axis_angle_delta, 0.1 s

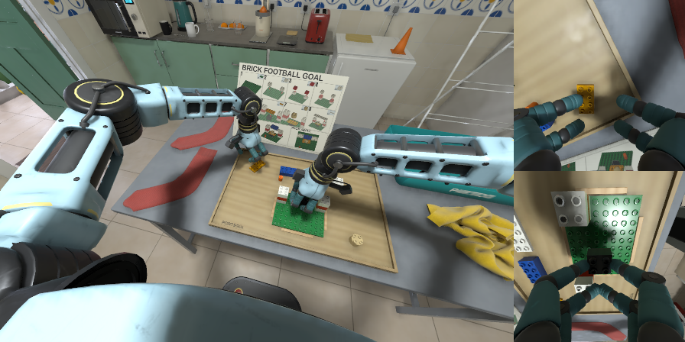R 395 -41 89, 0 20 -98, -100 1 1, 25, tips 18 -20 130, 19 21 131, -19 5 125, -19 -5 126. L 548 154 63, 0 0 -100, 52 85 -1, 37, tips 18 27 111, 19 -27 111, -19 -27 111, -19 27 111. Base. Camera 126 19 547, 59 15 -79, 24 -97 0

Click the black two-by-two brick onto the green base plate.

right position: -0.4 0.1 -3.5; rotation: 0.51 0.12 0.85 1.0; gripper: 1.0; thumb: 0.0 2.3 -1.0; index: 0.0 -3.7 -2.0; middle: 0.0 -1.8 -1.1; ring: 0.0 1.8 -1.1
left position: 0.0 0.0 0.0; gripper: 3.7; thumb: 0.0 0.0 0.0; index: 0.0 0.0 0.0; middle: 0.0 0.0 0.0; ring: 0.0 0.0 0.0
base: 0.0 0.0 0.0
